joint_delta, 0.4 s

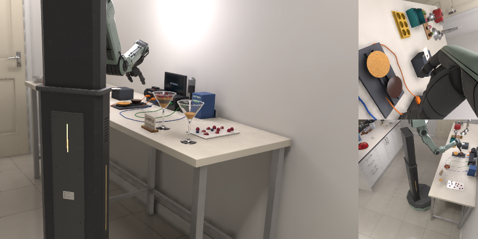R joints 4 25 84 24 -69 -76, 761 26 172, 44 -23 -87, 48 88 0, 57, tips 20 4 149, 20 108 150, 8 53 89, -13 48 80. Torso joints 825. Base. Camera -1435 -651 478, 96 18 -23, 19 -98 5

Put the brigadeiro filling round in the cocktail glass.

R489562300537648406500t500499500i500500500m500500500r500500500 B500500500
